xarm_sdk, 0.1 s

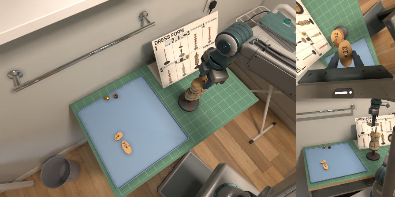R 476 -240 337, 1 1 -100, -79 61 -1, 41. Camera 432 135 893, 26 -29 -92, -74 -68 1
arm.set_servo_cartesian([476.4, -239.6, 336.9, -179.7, 0.9, -127.8])
arm.set_gripper_position(315)

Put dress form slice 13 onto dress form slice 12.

arm.set_servo_cartesian([478.4, -245.7, 336.8, -179.7, 0.9, -127.8])
arm.set_gripper_position(6)
